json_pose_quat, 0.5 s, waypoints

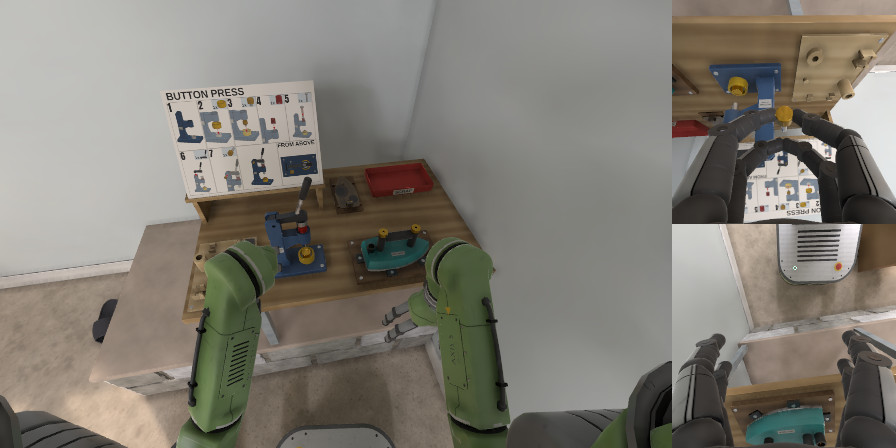R 335 -197 98, 0 0 -100, 0 100 0, 126, tips 18 -74 147, 18 74 147, -18 74 147, -18 -74 147. L 467 163 189, 62 16 -77, -14 99 9, 12, tips 18 14 145, 18 -14 146, -18 -6 142, -18 4 141. Base. Camera 109 -2 713, 66 -2 -75, -3 -100 0
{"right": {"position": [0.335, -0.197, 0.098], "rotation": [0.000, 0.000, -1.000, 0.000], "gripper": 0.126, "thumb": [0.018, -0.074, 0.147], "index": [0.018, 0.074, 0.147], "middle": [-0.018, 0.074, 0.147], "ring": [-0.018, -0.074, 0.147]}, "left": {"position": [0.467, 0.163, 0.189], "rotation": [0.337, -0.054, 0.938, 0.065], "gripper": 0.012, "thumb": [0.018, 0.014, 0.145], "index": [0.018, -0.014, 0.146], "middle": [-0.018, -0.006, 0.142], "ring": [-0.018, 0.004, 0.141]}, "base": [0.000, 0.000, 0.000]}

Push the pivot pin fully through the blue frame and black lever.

{"left": {"position": [0.482, 0.129, 0.210], "rotation": [0.347, -0.070, 0.935, 0.024], "gripper": 0.000, "thumb": [0.018, -0.019, 0.125], "index": [0.018, 0.032, 0.112], "middle": [-0.018, 0.028, 0.116], "ring": [-0.018, -0.030, 0.116]}, "base": [0.000, 0.000, -0.001]}
